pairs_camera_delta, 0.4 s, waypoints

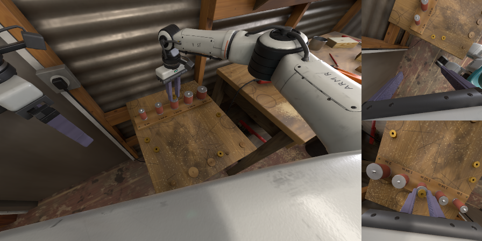R -35 -122 605, 0 57 82, -74 55 -39, 34. L -307 26 332, 0 58 82, 88 39 -27, 128. Base. Head -12 55. Camera 1276, 0 -57 -82

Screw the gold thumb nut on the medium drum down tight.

R: position x=-1 y=+0 z=+0 rotation rx=+0.0 ry=+0.2 rz=+0.2 grip=-20 | head pan=-0.1 tilt=+0.0
